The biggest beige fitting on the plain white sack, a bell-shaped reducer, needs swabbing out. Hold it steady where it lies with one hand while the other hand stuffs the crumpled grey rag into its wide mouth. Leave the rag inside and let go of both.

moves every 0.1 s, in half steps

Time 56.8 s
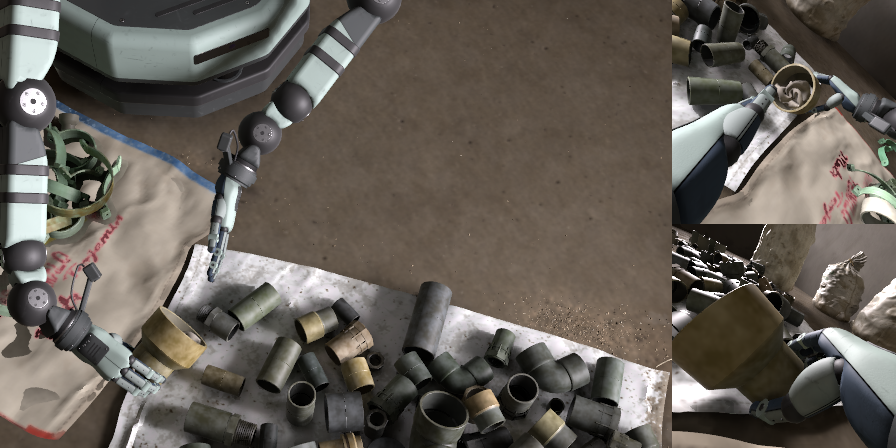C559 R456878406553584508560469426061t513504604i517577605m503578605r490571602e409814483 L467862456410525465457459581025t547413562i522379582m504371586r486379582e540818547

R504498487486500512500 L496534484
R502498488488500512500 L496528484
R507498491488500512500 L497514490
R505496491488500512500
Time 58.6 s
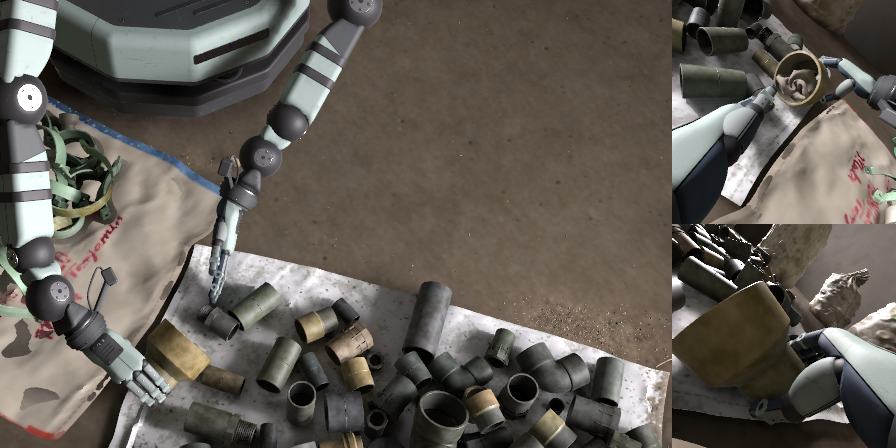C559 R458879402540592493565466432061t513504604i517578605m503578605r490571602e407808480 L468871452410527466457459581025t547413562i522379582m504371586r486379582e532820545

L490504487
L488500486
L488500486
L488498488
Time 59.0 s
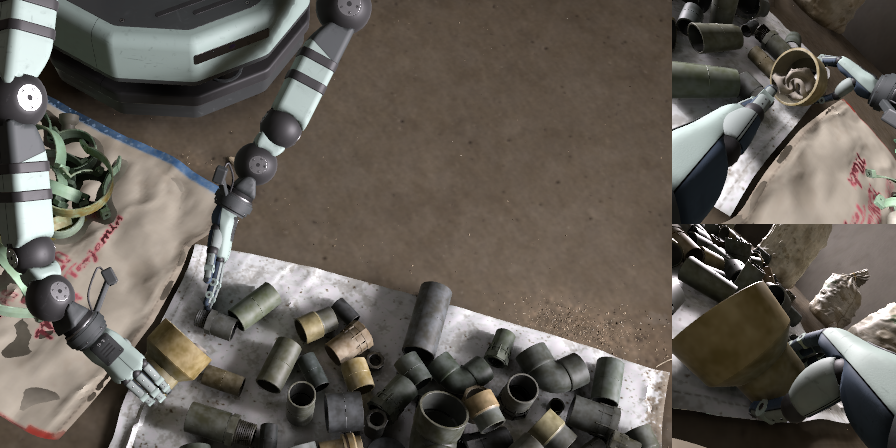C559 R458879402540592493565466432061t513504604i517578605m503578605r490571602e407808480 L465872449410527466457459581025t547413562i522379582m504371586r486379582e527820543

L490498487
L492498487
L490498487
L490498487
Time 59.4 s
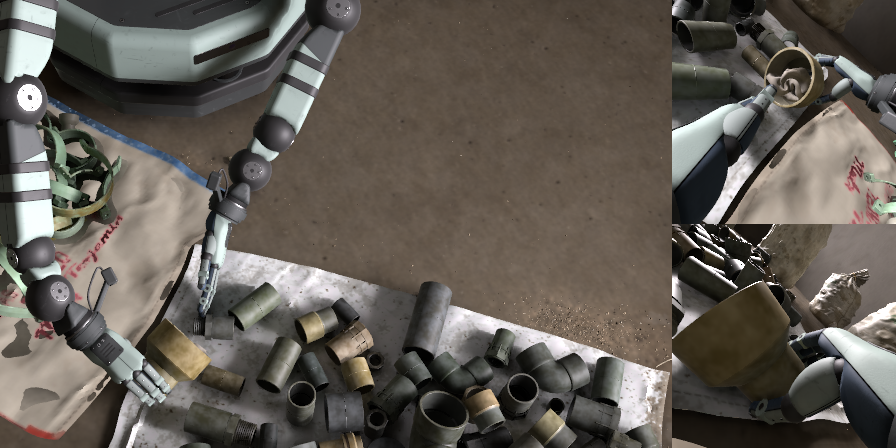C559 R458879402540592493565466432061t513504604i517578605m503578605r490571602e407808480 L463872446410527466457459581025t547413562i522379582m504371586r486379582e522820541

L490496489
L499490504
L503480522e536506513
Rt501528496i500480500 L509474533
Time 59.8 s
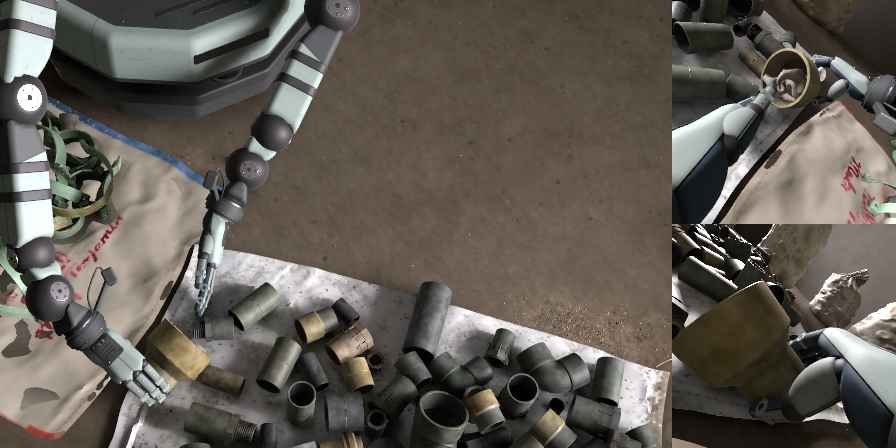C559 R458879402540592493565466432061t513504604i517578605m503578605r490571602e407808480 L463870447410527466457459581025t547413562i522379582m504371586r486379582e524820541

L507472535
L507472531
L504478526
L504486516
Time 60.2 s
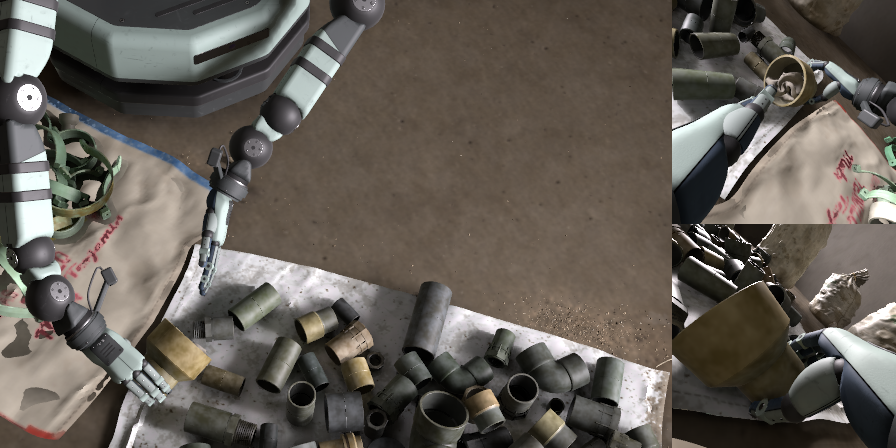C559 R458879402540592493565466432061t513505604i518578606m503578605r490571602e407808480 L464865453410527465457459581025t547413562i522379582m504371586r486379582e534819545

hold
hold
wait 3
L498500500
hold
